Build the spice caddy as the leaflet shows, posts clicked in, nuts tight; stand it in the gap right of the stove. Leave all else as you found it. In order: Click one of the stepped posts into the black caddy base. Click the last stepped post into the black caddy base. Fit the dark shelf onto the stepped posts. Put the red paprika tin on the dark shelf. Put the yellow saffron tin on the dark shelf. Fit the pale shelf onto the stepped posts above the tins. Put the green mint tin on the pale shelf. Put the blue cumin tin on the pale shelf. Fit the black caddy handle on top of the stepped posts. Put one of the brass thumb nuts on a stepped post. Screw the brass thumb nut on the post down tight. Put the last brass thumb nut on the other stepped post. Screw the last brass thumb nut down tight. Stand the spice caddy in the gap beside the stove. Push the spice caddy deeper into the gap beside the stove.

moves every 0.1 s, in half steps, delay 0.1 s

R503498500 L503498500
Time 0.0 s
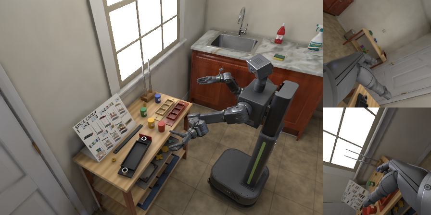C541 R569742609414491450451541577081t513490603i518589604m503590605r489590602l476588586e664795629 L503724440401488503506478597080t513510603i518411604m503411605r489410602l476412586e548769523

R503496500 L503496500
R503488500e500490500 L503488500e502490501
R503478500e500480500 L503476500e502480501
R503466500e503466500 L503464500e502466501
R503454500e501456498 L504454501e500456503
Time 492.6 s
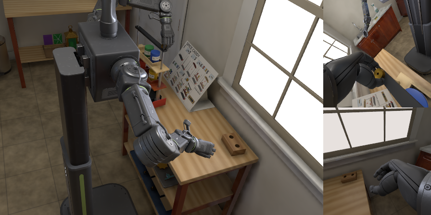C539 R576736476519571568596500473024t513521604i518558606m503558605r489558603l477560591e518663398 L529707630500600499473501596023t513479604i518443605m503444605r489449602l477447591e453653644

L496498500500488500500t500500501i499500500m500500501
L496500500500470500500t500501500i500499500m500499500r500499500l500499500
L496500500500446500500t500502500i500498500m500498500r500498500l500498500e458504499
L496500500500418500500i500498500m500498499r500497500l500497500
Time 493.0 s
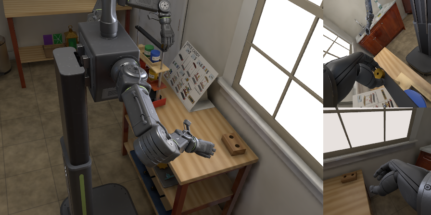C539 R576736476519571568596500473024t513521604i518558606m503558605r489558603l477560591e518663398 L529707630500600500463500593026t512481605i518441606m503442606r489449602l477447591e451653644

L498498500500396500500t500503500i500498500m500497500r500496500l500496500
L498498498500380498500t500505500i500495500m500494500r500489500l500489500
L498498498500374498500i500496500m500494500r500489500
L498496496498370496500t500502500i500498500m500497500
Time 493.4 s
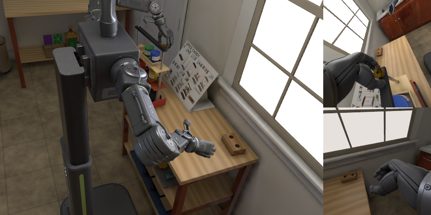C539 R576736476519571568596500473024t513521604i518558606m503558605r489558603l477560591e518663398 L528707630499600501413498549036t512485605i518436606m503436606r489439602l477437592e436657643

L500496496498370496500
L502496496500370496500l499499500
L502496498500370496500
L502496500502374496500
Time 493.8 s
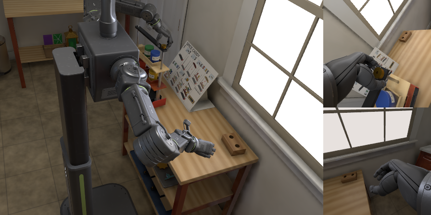C539 R576736476519571568596500473024t513521604i518558606m503558605r489558603l477560591e518663398 L528707629498600500401498486037t512485605i518436606m503435606r489436602l477434592e432658642

L502494500502386496500
L500494502502412496500e560470507
L498498502502448498500
L498498502502476500500
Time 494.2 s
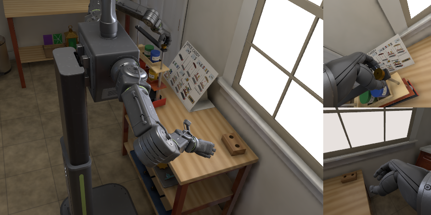C539 R576737476519571568596500473024t513521604i518558606m503558605r489558603l477560591e518663398 L529707629501600500426500433037t512485605i518436606m503435606r489435602l477434592e440655643

L496498500
hold
hold
Lt500497500i500504500m500503500r500503500l500504500
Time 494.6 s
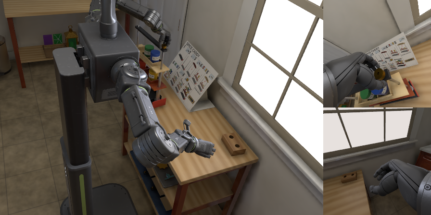C539 R576736476519571568596500473024t513521604i518558606m503558605r489558603l477560591e517664398 L529707630501600500430501428037t512485605i518436606m503435606r489435602l477434592e442654643

Lt500495500i500506500m500505500r500505500l500506500
Lt500495500i500506500m500506500r500505500l500506500
Lt500495500i500506500m500506500r500505500l500505500
Lt500495500m500505500r500504500
Lt500496499i500504499m500501499r500506500l500505500
